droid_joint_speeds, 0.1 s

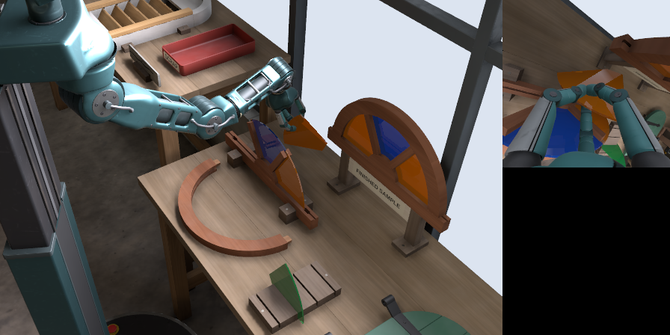R joints -36 47 55 25 -80 93, 574 374 210, 39 -3 -92, 40 -89 20, 0, tips 0 -6 151, 6 3 151, -10 6 152. Torso joints 771. Base. Camera 315 -1033 1329, 7 74 -67, 100 -9 -1

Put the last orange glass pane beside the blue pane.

[-0.38, 0.19, -0.29, -0.06, 0.34, 0.81, 0.82, 0.000, 0.000, 0.000, 0.000, 0.000, 0.000, 0.000, 0.000, 0.000, 0.000, 0.000, 0.000, 0.00]
